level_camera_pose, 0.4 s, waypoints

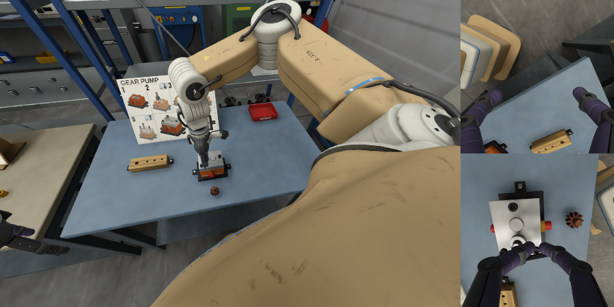R -91 473 333, 1 100 0, 9 0 -100, 4, tips 0 -11 146, 0 10 147. L -433 406 57, 1 100 2, -95 0 32, 97, tips 0 57 146, 0 -56 146. Base. Head -41 52. Camera 598, 0 79 61, 100 0 0
R477618333501600500509500400004t500500500i500500500 L392602264501600502405500532097t500500500i500500500 B500500500 E500500

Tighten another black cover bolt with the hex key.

R473619331499600500493500400023t500500501i500519505
